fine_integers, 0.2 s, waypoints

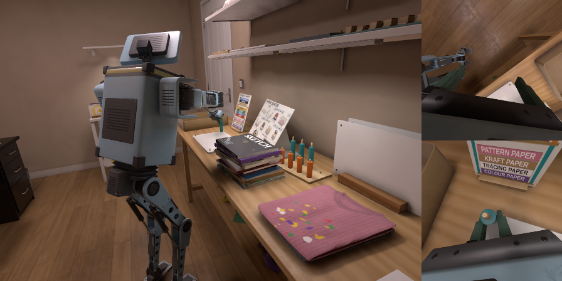R 707 -19 86, 57 -8 -82, -14 -99 0, 23. L 363 295 295, 2 2 -100, 100 -2 2, 110. Base. Camera -791 -989 535, 77 56 -31, 56 -82 -7
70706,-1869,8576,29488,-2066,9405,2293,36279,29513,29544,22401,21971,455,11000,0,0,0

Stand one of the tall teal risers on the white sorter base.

70722,-1877,8576,29505,-2066,9376,0,36305,29509,29589,22397,21969,461,11000,-1,1,0
